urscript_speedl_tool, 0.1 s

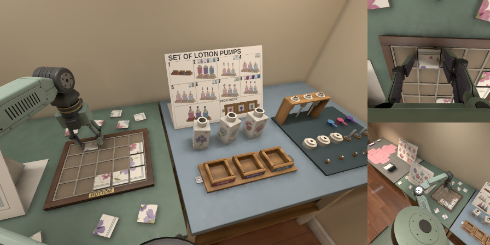R -347 471 415, 0 100 0, 96 0 27, 62. Base. Camera 512, 0 68 74, 100 0 0

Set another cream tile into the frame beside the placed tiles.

speedl(in_tool([0.100, 0.009, -0.050, 0.00, 0.00, -0.99]), a=5)
rq_move(122)
set_base([0.000, 0.000, 0.00])
